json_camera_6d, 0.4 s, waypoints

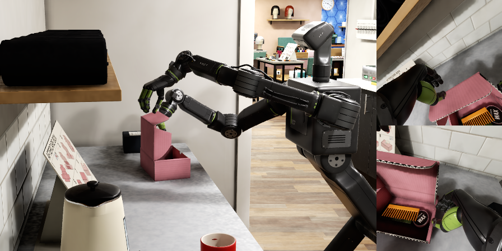R -130 71 2091, 14 95 -27, -98 10 -16, 26, tips 16 26 125, 21 67 126, 4 68 126, -12 68 121, -28 70 109. L -141 -60 1916, -17 97 15, 93 11 35, 19, tips 15 -30 124, 21 -64 126, 4 -64 125, -12 -64 122, -28 -66 110. Base. Camera 576, 0 -98 -20
{"right": {"position": [-0.130, 0.071, 2.091], "rotation": [0.130, -0.290, -0.948, -0.982, 0.097, -0.164], "gripper": 0.026, "thumb": [0.016, 0.026, 0.125], "index": [0.021, 0.067, 0.126], "middle": [0.004, 0.068, 0.126], "ring": [-0.012, 0.068, 0.121], "little": [-0.028, 0.070, 0.109]}, "left": {"position": [-0.141, -0.060, 1.916], "rotation": [-0.326, -0.197, 0.925, 0.930, 0.108, 0.351], "gripper": 0.019, "thumb": [0.015, -0.030, 0.124], "index": [0.021, -0.064, 0.126], "middle": [0.004, -0.064, 0.125], "ring": [-0.012, -0.064, 0.122], "little": [-0.028, -0.066, 0.110]}, "base": [0.000, 0.000, 0.000]}

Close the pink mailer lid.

{"right": {"position": [-0.129, 0.083, 2.093], "rotation": [0.131, -0.281, -0.951, -0.981, 0.099, -0.164], "gripper": 0.025, "thumb": [0.006, 0.028, 0.124], "index": [0.021, 0.067, 0.125], "middle": [0.004, 0.068, 0.125], "ring": [-0.012, 0.068, 0.121], "little": [-0.028, 0.070, 0.109]}, "left": {"position": [-0.143, -0.031, 1.922], "rotation": [-0.326, -0.197, 0.925, 0.939, 0.049, 0.342], "gripper": 0.019, "thumb": [0.015, -0.030, 0.124], "index": [0.022, -0.063, 0.125], "middle": [0.004, -0.063, 0.126], "ring": [-0.012, -0.065, 0.122], "little": [-0.028, -0.066, 0.110]}, "base": [0.000, 0.000, 0.000]}
